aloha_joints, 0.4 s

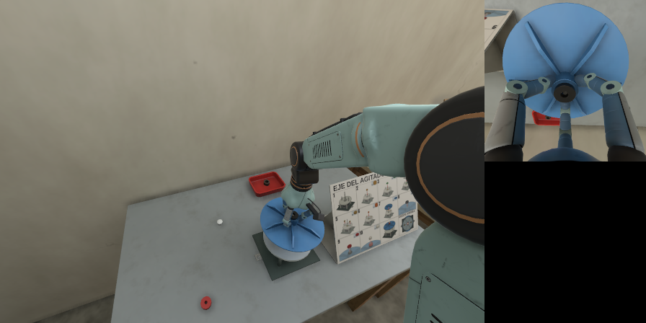R joints 1 11 112 0 48 -76, 419 -9 195, 1 0 -100, 26 97 0, 33, tips 0 -25 146, 21 12 145, -21 12 145. Torso joints 278. Base. Camera 59 200 721, 79 -9 -61, -12 -99 0
[0.019, 0.194, 1.959, -0.002, 0.844, -1.326, 0.23, 0.000, -0.025, 0.146, 0.021, 0.012, 0.145, -0.021, 0.012, 0.145, 0.278, 0.000, 0.000, 0.000]

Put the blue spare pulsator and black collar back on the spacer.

[0.019, 0.238, 1.987, -0.003, 0.773, -1.324, 0.13, 0.000, 0.003, 0.131, -0.009, -0.010, 0.123, 0.010, -0.009, 0.123, 0.278, 0.000, 0.000, 0.000]
